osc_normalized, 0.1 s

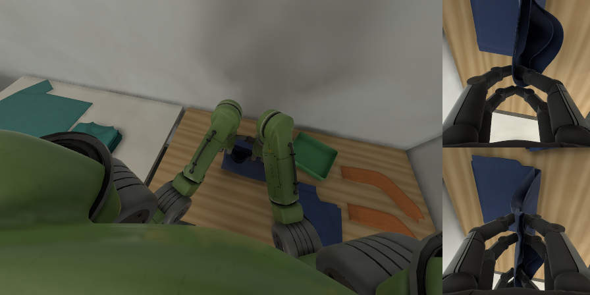R 410 -61 225, 18 -1 -98, -98 -1 -18, 0, tips 18 -6 146, 18 10 146, -18 14 145, -18 -3 145. L 410 74 225, 18 1 -98, -98 -1 -18, 0, tips 19 6 145, 18 -10 146, -18 -6 144, -18 3 145. Base. Camera 95 17 792, 46 12 -88, 26 -97 0

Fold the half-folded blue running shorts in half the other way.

[0.000, 0.000, 0.000, 0.000, 0.000, 0.000, 1.00, 0.000, 0.000, 0.000, 0.000, 0.000, 0.000, 0.000, 0.000, 0.000, 0.000, 0.000, 0.000, -0.002, 0.001, 0.001, 0.000, 0.000, 0.000, 1.00, 0.000, 0.000, 0.000, 0.000, 0.000, 0.000, 0.000, 0.000, 0.000, 0.000, 0.000, 0.000, 0.000, 0.000, 0.000]
